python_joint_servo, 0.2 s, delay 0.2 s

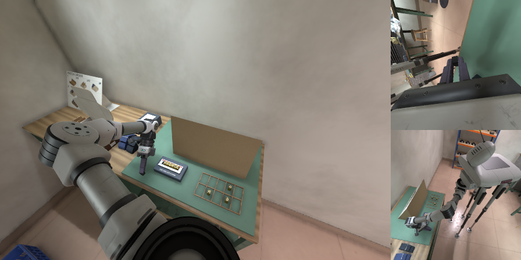R joints -48 107 128 88 64 99 -111, 633 196 887, -66 26 -71, 74 2 -68, 13. Torso joints 681. Base. Head -9 43. Camera 252 -12 1478, 72 -11 -68, -15 -99 0
arm.servo_j([-0.838, 1.860, 2.238, 1.530, 1.122, 1.737, -1.940])
arm.gripper.move(0.013)
torso.move(0.681)
base.move(0.000, 0.000, 0.000)
head.move(-0.150, 0.749)

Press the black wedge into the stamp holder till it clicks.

arm.servo_j([-0.730, 1.881, 2.365, 1.445, 1.119, 1.755, -2.443])
arm.gripper.move(0.006)
